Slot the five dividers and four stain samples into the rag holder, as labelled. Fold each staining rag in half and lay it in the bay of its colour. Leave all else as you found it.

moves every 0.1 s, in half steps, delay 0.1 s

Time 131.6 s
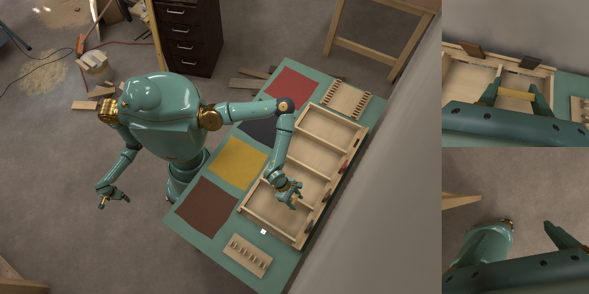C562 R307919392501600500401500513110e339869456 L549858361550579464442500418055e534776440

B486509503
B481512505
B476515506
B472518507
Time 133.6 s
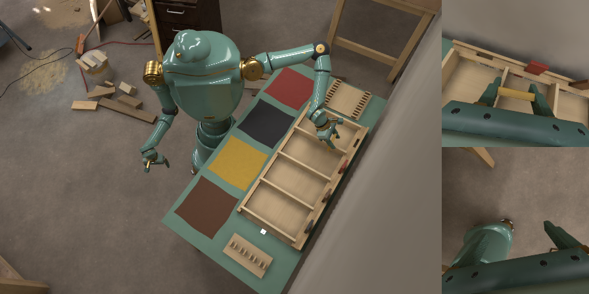C562 R362918442500600500400500502110e386869510 L606858438554579470452500413055e582776516

hold
hold
hold
hold
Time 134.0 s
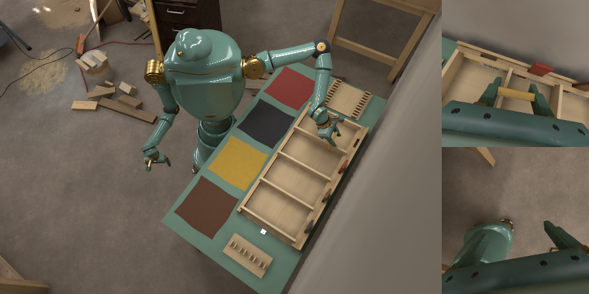C562 R363919443500600500400500502110e387869511 L607858440554579470452500412055e583776518

hold
hold
L514498507500502500500
L531498513
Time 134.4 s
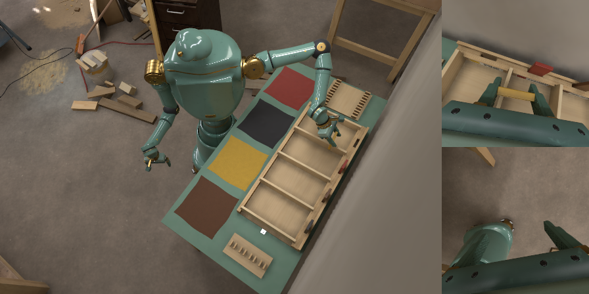C562 R363919443500600500400500502110e387869511 L607858440554579470452500412055e583775518

L548500519500504500500
L558502522500506500500
L562502524500506500500
L561502519500506500500
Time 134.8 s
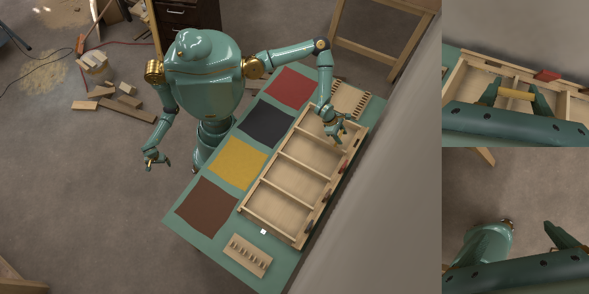C562 R363919443501600500400500502110e387869511 L618858444553579468449500414055e582772520

L560504517500506500500
L559504514500506500500
L556506511500506500500
L553508506500506500500
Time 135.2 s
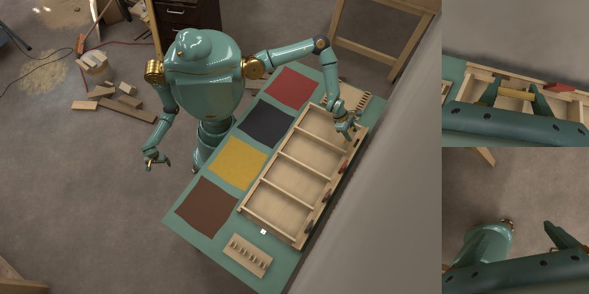C562 R363919443501600500400501502110e387869511 L631860447551579466445500417055e582772519

L550514503499506497500
L546520501
L539524499500500500500
L526522498
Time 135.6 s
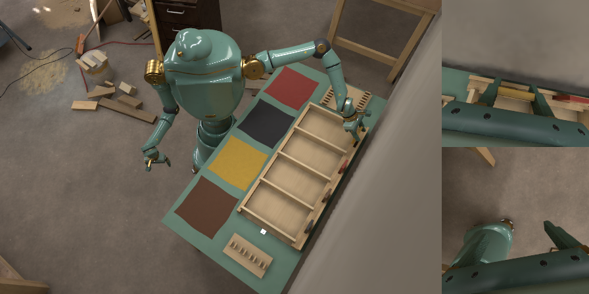C562 R363919443501600500400501502110e387869511 L642863448550579464442500419055e583777515

L513512498
hold
hold
hold
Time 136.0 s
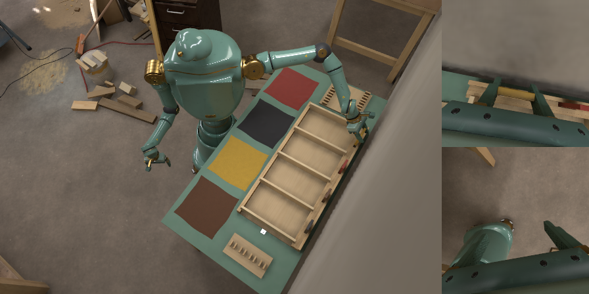C562 R363919443500600500400500502110e387869511 L644866448550579464442500418055e584778514

hold
L499502502
L499504502
L500508500
L500508500
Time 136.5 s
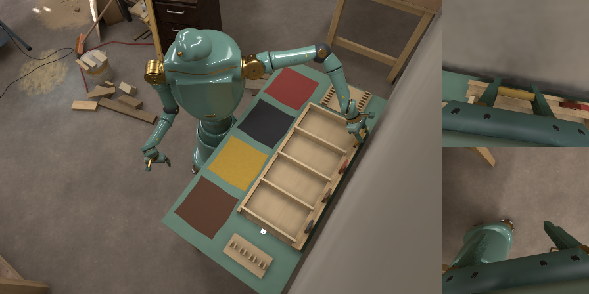C562 R363919443500600500400500502110e387869511 L644867448550579464442500418055e584779514

L501508503
L502506501
L500508500
L503508499
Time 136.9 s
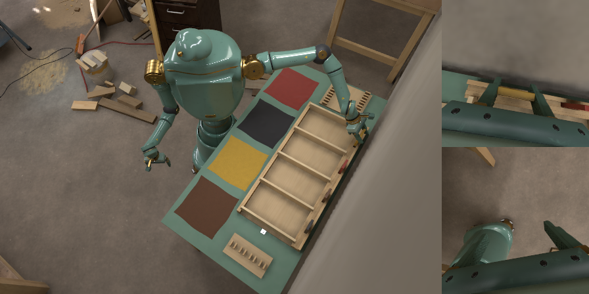C562 R363919443500600500400500502110e387869511 L645869448550579464442500418055e584780513

L503506499
L500506500
L500508500
L500508500
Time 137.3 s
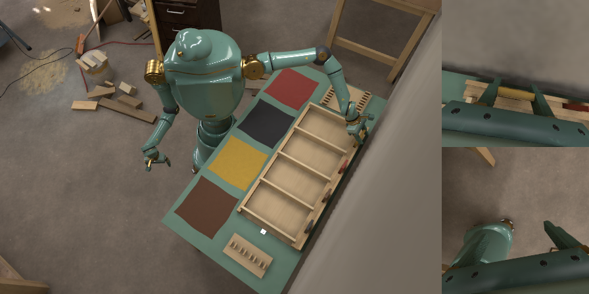C562 R363919443500600500400500502110e387869511 L645871447550579464442500418055e584782513

L499508502
L499508502
L500506500
L500506500
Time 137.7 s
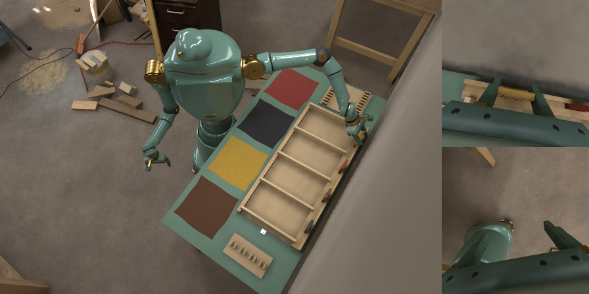C562 R363919443500600500400500502110e387869511 L645873447550579464442500418055e584783512

L497508501
L497508501
L500508500
L500508500
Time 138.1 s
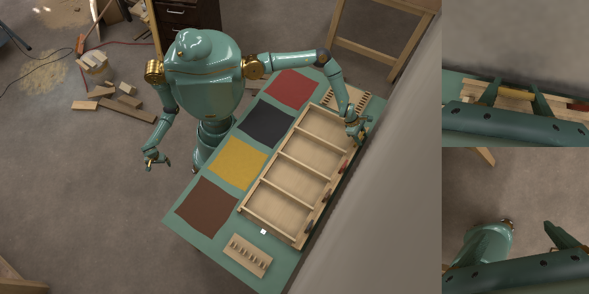C562 R363919443500600500400500502110e387869511 L645874448550579464442500418055e584784512

L500508500
L500506500
L499508502
L499508502
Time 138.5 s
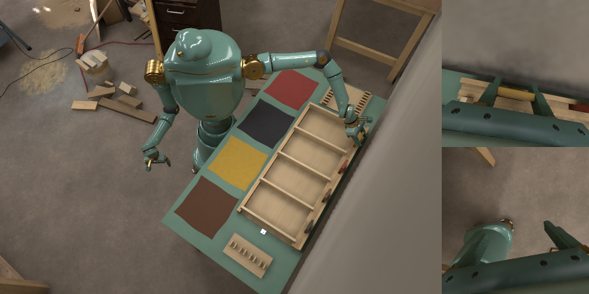C562 R363919443500600500400500502110e387869511 L645876448550579464442500418055e585785511

L500508500
L500508500
L500508500
L499506502
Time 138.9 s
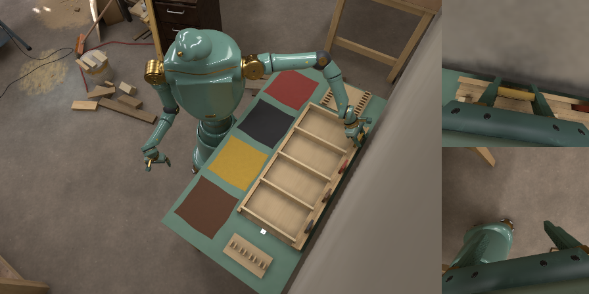C562 R363919443500600500400500502110e387869511 L645878447550579464442500418055e585786510

L499508502
L500508500
L502500501500500500500
L500500500
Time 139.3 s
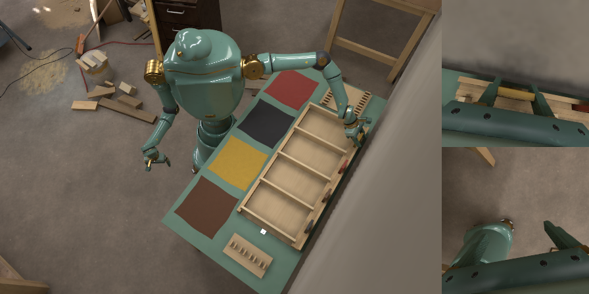C562 R363919443501600500400501502110e387869511 L645878448550579464442500418055e585787510

hold
hold
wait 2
L500502500500500500523
hold
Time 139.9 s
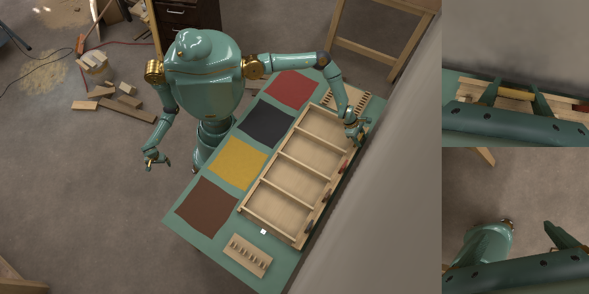C562 R363919443500600500400500502110e387869511 L645878448551578464442500418055e585787510

L499500502
L499498502
hold
hold
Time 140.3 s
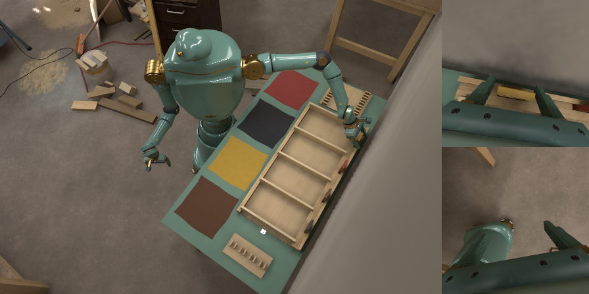C562 R363919443500600500400500502110e387869511 L645878448551578464442500418078e585787510

hold
R502486494496500501497 L494486506
R503470486494500500489 L485470512
R505450480489500500500 L474456519502500501500
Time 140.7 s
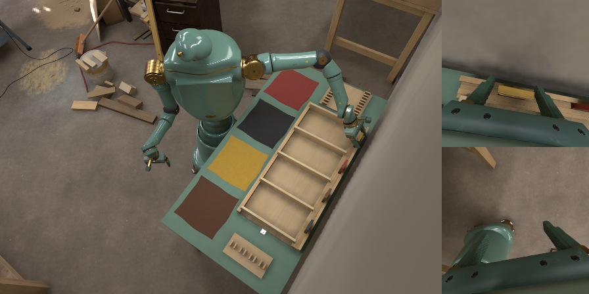C562 R364916442500600498400500502099e387869511 L644875449551578464442500418078e584783512

R505436472485500501491e489500496 L463450521501502503492
R510420465481500500500e482500492 L444446521502502505500
R512410460479500499490e480498485 L426448519506500508485
R510408459477500500500e476498477 L410452509507500511500
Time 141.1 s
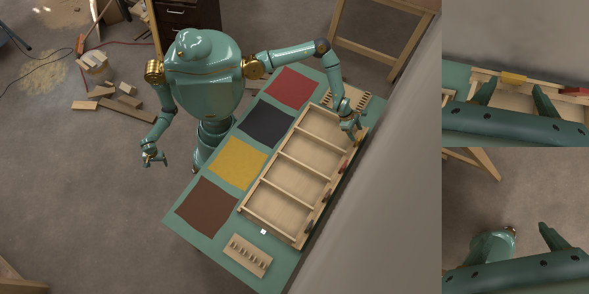C562 R365899435500599484400500502080e383869509 L632864453548581466442500419062e582771519

R510408459477500500490 L402460502507500511496
R511406457477498498500 L399472503509500511500
R511404457479500499491 L401480504510500514496
R510404459478500501500e458488456 L399486503510500514500
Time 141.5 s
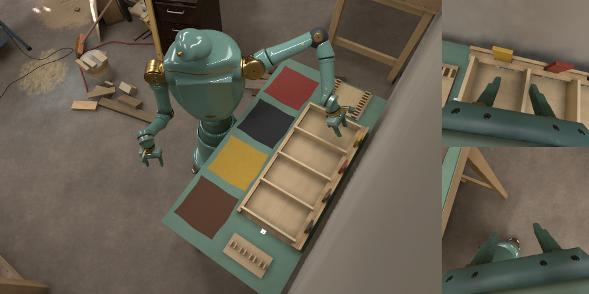C562 R368879426500595468400500502061e377868502 L611857454541586471442500418054e578761523

R510406459478500501492e457484453 L399488503510500514500
R509416463479500499500e465484454 L408490504508500513500
R509426469481500500497 L417496501508502513497
R506444477487498500500 L436498501507502511500
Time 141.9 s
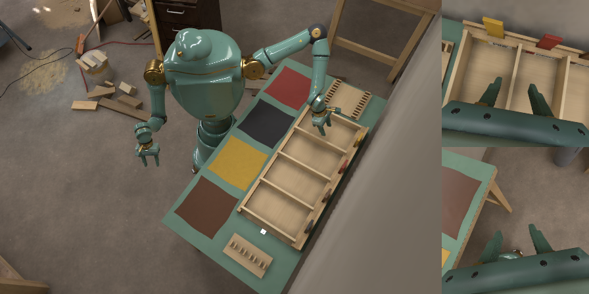C562 R369862418499589455400500502050e371866494 L594855454534591475442500418050e576758523

R504460482492498499500 L456500499504500506500
R503480492 L477500500
R501492498 L491500501501500503500
R500498500498500499500
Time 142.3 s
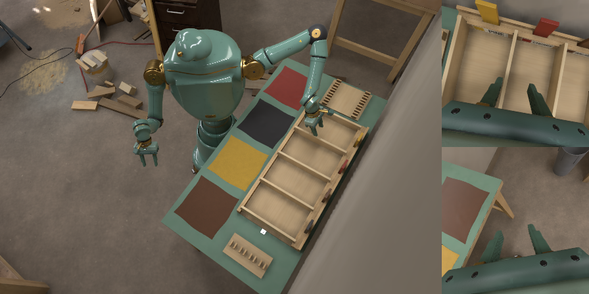C562 R370855415499587451400500501050e366863488 L586855454531593478442500419051e576757521

L500500500
hold
hold
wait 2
R498500499499500502500
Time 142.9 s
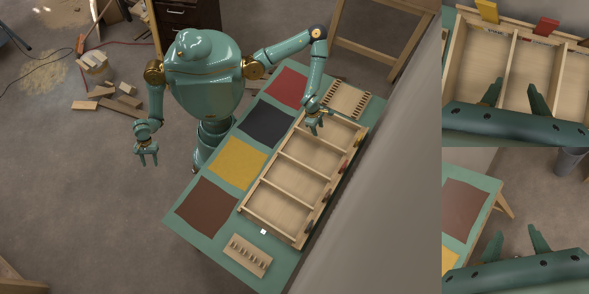C562 R370855415499587450400500501050e367863488 L586855454530593478442500419051e576757521

R497498497498498506500
R496496494498496512500e494498500
R493496489497496516500
R493494485493494519500e498498499
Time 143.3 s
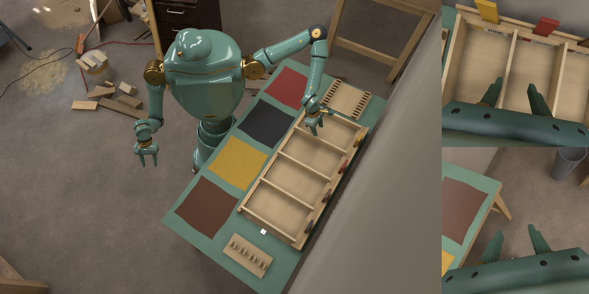C562 R369854414494585448400492499050e367863488 L586855454530593478442500419051e576757521

R492490480491492525500e496500499
R491486478490490528500e497500497
R492482474487488531500e499500497
R496476469486484535500e501498498
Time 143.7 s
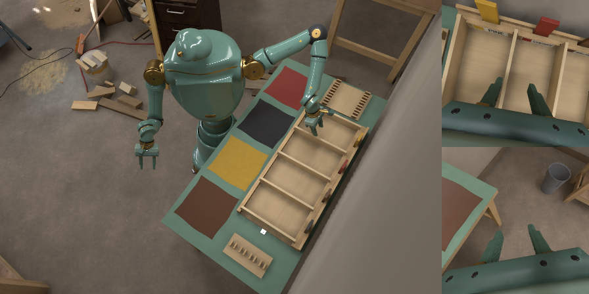C562 R367852409481579441404472493050e366863487 L586855454530593478442500419051e576757521

R502470465483482536500e501498496
R507464460480482540500e501498496
R515456457477480543500e499500497
R527448454473476546500e499498497
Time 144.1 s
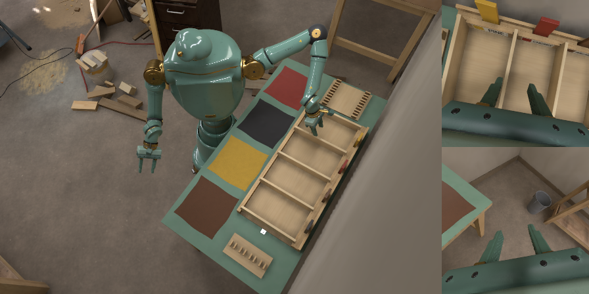C562 R369844400469562428418444487050e366862486 L586855454530593478442500419051e576757521

R541442455469472546500e498500499
R555436458465470545500e498500499
R573430462463466546500
R591428468460462548500
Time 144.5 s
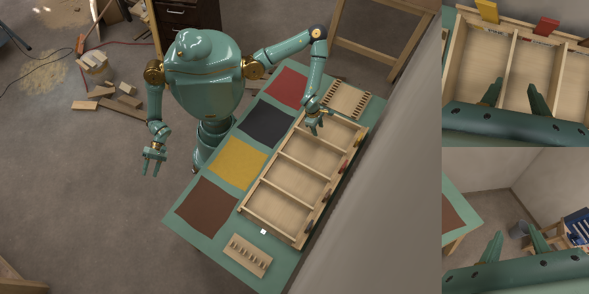C562 R381831391471531410446417489050e366862485 L586855454530593478442500419051e576757521

R609428479458458547500
R627430493455454546500
R642436511453450543500
R657444529452446541500e491498501
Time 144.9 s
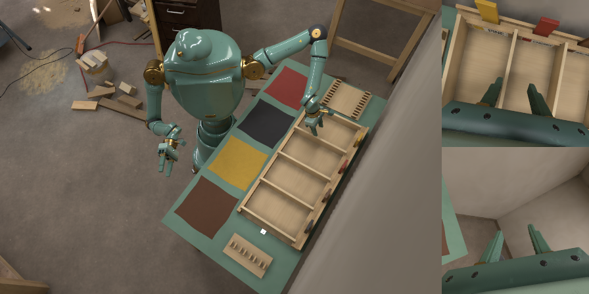C562 R403818388493499400475403503050e366861484 L586855454530593478442500419051e576757521

R664454551453442539500e491498501
R667462575450440540500e487496500
R659464596443440542500e487494495
R643462611435446547500e489492490
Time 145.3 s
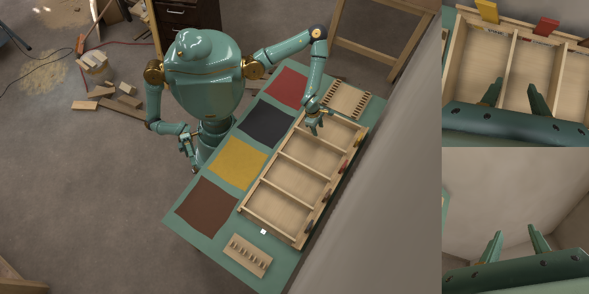C562 R442807403543465417499408538050e365861484 L586855454530593478442500419051e576757521

R627460627420454553500e491490482
R611462638407462554500e493488477
R596476645397468553500
R582496649394470548500
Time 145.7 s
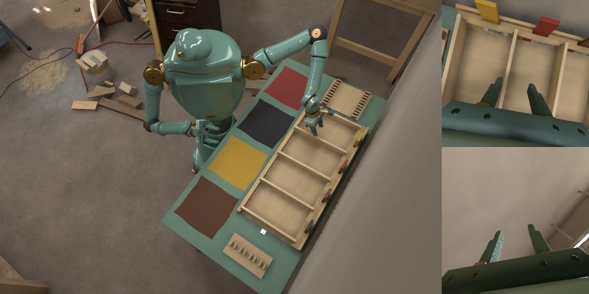C562 R464800428575450456511444582050e364859481 L586855454530593478442500419051e576757521

R570522651391468545500e502484469
R559542647393464539500e506480464
R549556633403458536500e513474450
R543568619413452537500e524460430
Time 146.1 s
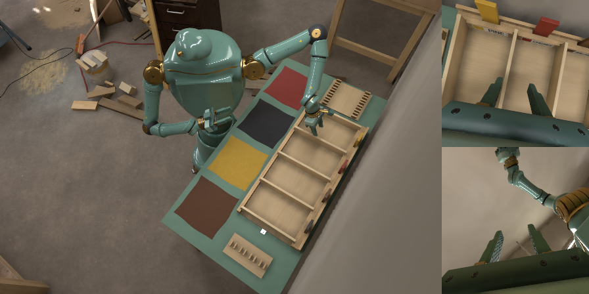C562 R480808463593469519490527596050e365854472 L586855454530593478442500419051e576757521

R534582598422448543500e531446416
R519596574426450548500e537434413
R498604548429454552500e534430421
R482606521430460550500e532428431
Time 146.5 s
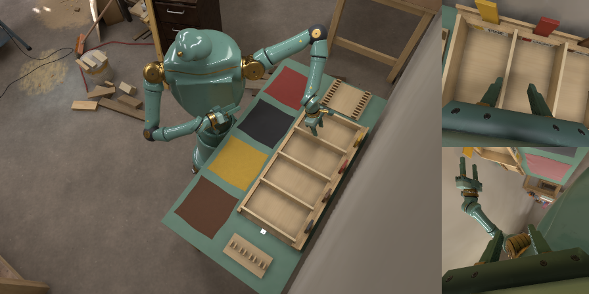C562 R484828480581521555445561558050e372843455 L586855454530593478442500419051e576757521

R470602496432464548500e529430442
R460594474436468545500e528434450
R456582457438472544500e526434456
R452568443441476543500e524438462
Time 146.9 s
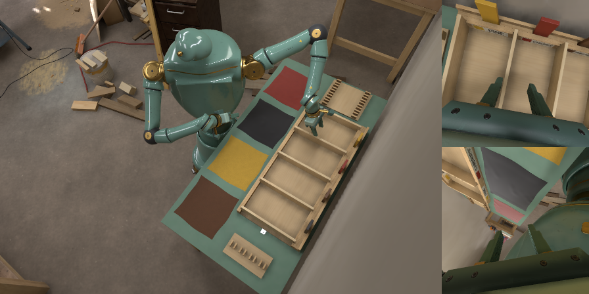C562 R477849475552570549417554512050e378829445 L586855454530593478442500419051e576757521

R453554435444478540500e524440468
R453542429447480537500e522444474
R457526428453484532500e518448479
R460514431459488528500e517454483
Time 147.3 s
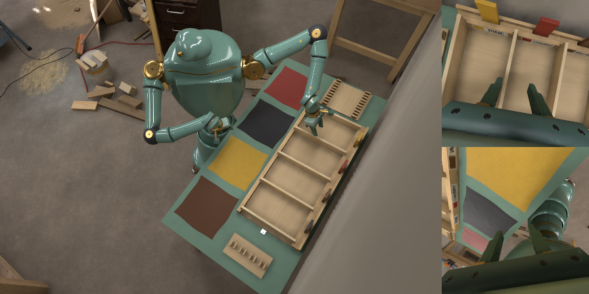C562 R467858460525594522406529483050e382818439 L586855454530593478442500419051e576757521

R465506437464488525500e515460486
R470502445467490522500e514466490
R478498454473492518500e513470492
R482496462478494514500e510476495
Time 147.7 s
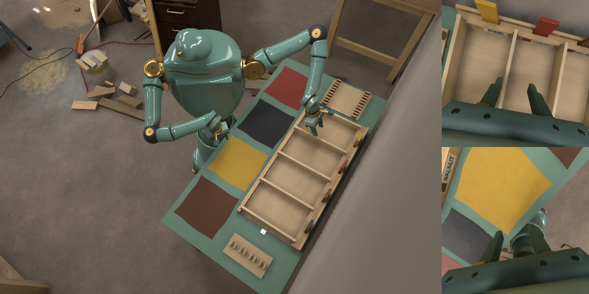C562 R460859448508600499405507471050e384810437 L586855454530593478442500419051e576757521

R486494472486496510500e508484496
R491496484491498507500
hold
hold
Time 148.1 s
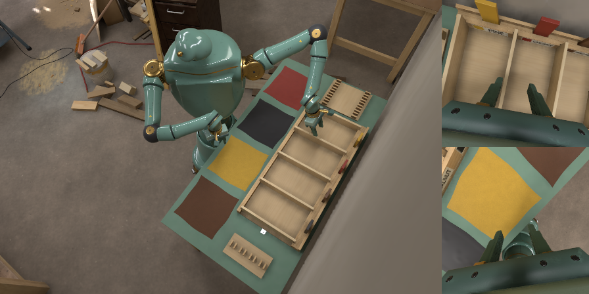C562 R458858443503600492405500469050e385808436 L586855454530593478442500419051e576757521

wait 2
L498498499
L497498497 B500500501
L496500492 B499500502
L495500490500502500500 B498500504
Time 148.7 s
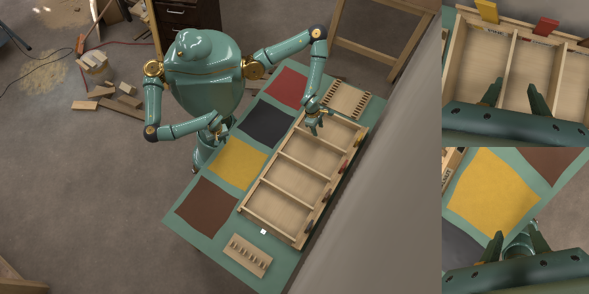C562 R458858443503600492405500469050e385808436 L585855454530593478442500418051e576757521

L494500487 B498501505
L491498482500504500500 B497501507
L490500475e511518493 B497501508
L488500475498504499500 B496501510
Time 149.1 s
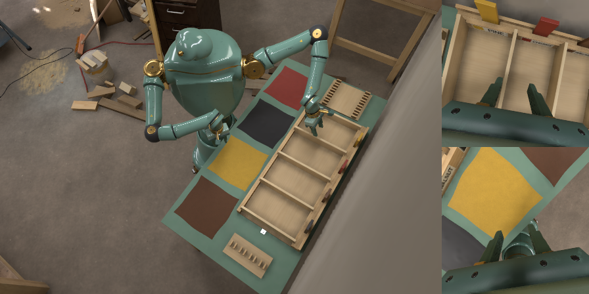C562 R460858445503600492406500467050e388808436 L586855454530593479442500419051e579760523

L485498469498504499500 B496501511
L484498467500506500500 B495501512
L482498462500506500500 B494501514
L480500461500506500500 B494501515
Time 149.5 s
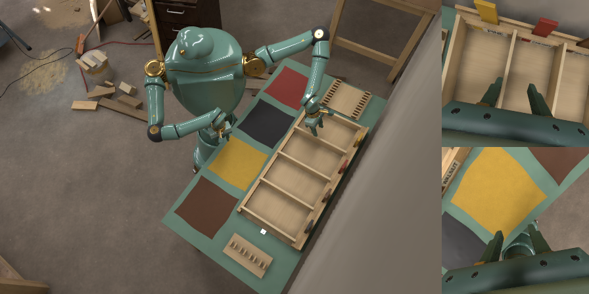C562 R464858447503600492407500464050e391808436 L586855454530593478442500419051e582766526

L478500459500506500500 B494501516
L478500454500506500500 B493501517
L475498449498508499500 B493502518
L473498448498508499500 B493502519
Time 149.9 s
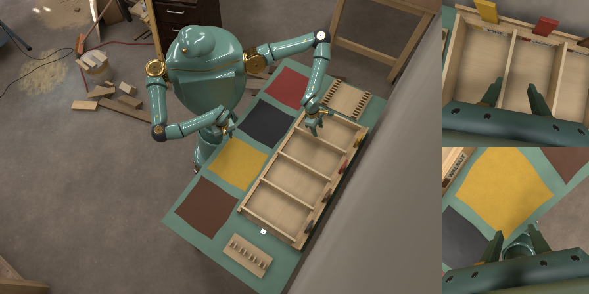C562 R468858451503600492409500459050e397808436 L585855454530593478442500419051e586776530

L475500445500508500500 B492501520
L474500442500508500500 B491501521
L471498443498510499500 B491502522
L472498441498508499500 B491502523
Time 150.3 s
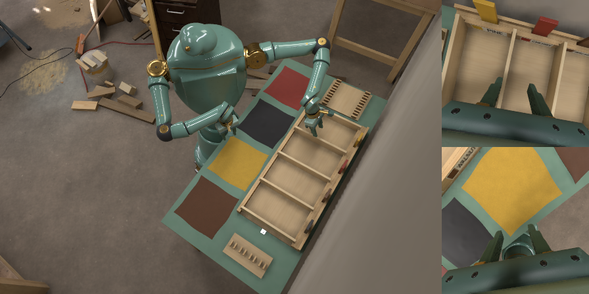C562 R473858456504600492411500454050e403807437 L585855453530593478442500419051e588797535

L471500437500508500500 B491502523
L467500436501510498500 B491502523
L467498436499510497500 B490502524
L468498434498510499500 B490502524
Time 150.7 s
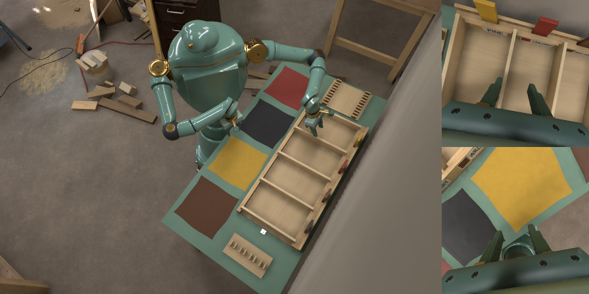C562 R479858462504600493415500448050e411807438 L585855453530593478442500419051e585815535

L468498434500510500500 B490502525
L467500431500510500500e472540429 B490502525
L466500433498510499500 B490502525
L464498433498510499500 B490502525
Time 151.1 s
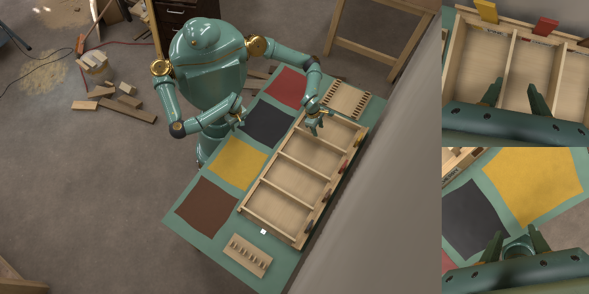C562 R485858469505600493419500441050e418807440 L585856453530593478441500419051e580823534

L466496433498510499500 B490502525
L466498433498510499500 B490502525
L468500434500510500500 B491502524
L467498436500510500500 B491502524
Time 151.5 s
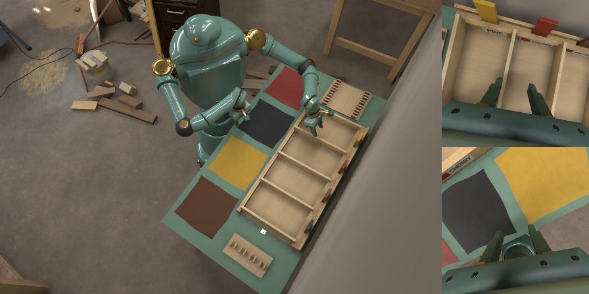C562 R489858476505600493423500436050e424807442 L585855453530593478442500419051e576826534

L467498436499510497500 B490502524
L468498440498510499500 B491502523
L470498441498510499500 B491502522
L472500441498508499500 B491502522
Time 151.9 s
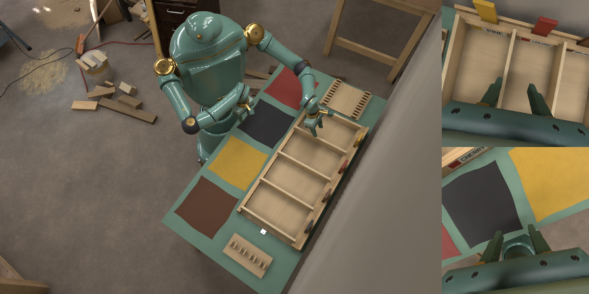C562 R494858484506600494428500430050e433807445 L585855453530593478441500419051e570826534

L471500443500508500500 B492502521
L472496446500508500500 B492501520
L475498449498508499500 B492501519
L474498453498508499500 B493502518
